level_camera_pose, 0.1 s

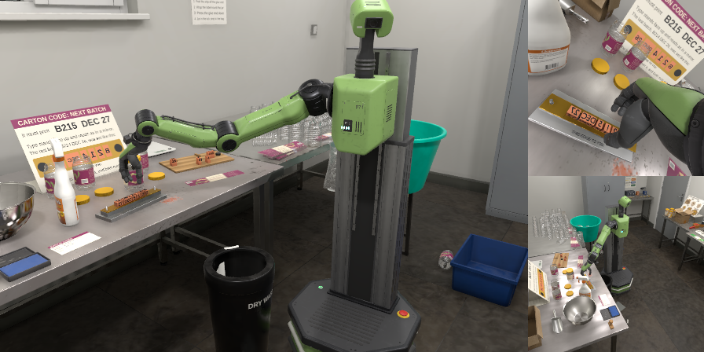R -452 512 1433, 9 99 -5, -79 11 60, 42, tips 15 18 124, 23 75 126, 6 76 125, -10 40 66. Base. Camera 614, 0 33 94, 100 1 0
R387628608509599495421511560042t500500500i500500500m500500500r500500500 B500500500

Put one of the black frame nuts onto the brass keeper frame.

R390624609502600497421504562042
